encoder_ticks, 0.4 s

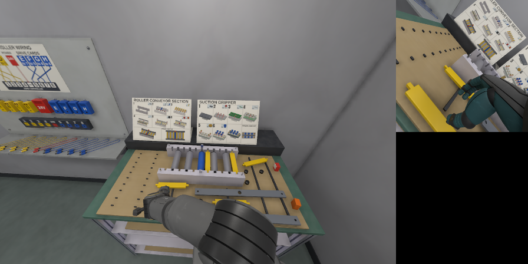R joints -85 19 -22 120 -50 32 100, 315 335 93, 0 0 -100, 100 9 0, 42, tips 12 12 105, 18 66 105, 4 66 105. Torso joints 578. Base. Camera 26 165 715, 80 5 -60, 6 -100 0
1086,2265,1794,3412,1480,2413,3185,42,12,12,105,18,66,105,4,66,105,578,0,0,2048

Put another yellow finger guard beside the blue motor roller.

1055,2316,1808,3377,1508,2461,3260,42,13,11,105,18,67,105,3,66,105,578,0,0,2048
